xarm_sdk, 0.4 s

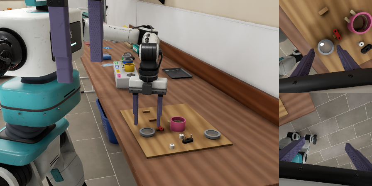R 357 -362 392, 0 0 -100, 0 -100 0, 128. L 387 99 59, 0 0 -100, 99 10 0, 70. Base. Camera 575 -839 531, -21 91 -35, 97 23 1
right.set_servo_cartesian([356.6, -361.9, 391.5, -179.9, 0.0, 0.0])
right.set_gripper_position(850)
left.set_servo_cartesian([387.0, 98.6, 59.1, -179.9, 0.1, 95.7])
left.set_gripper_position(463)
base.move(0.0, 0.0, 0.0)

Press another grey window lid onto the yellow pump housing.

right.set_servo_cartesian([356.7, -361.9, 391.5, -180.0, 0.0, 0.0])
left.set_servo_cartesian([387.6, 98.8, 27.3, -180.0, 0.1, 95.7])
base.move(-0.3, 0.0, 0.0)
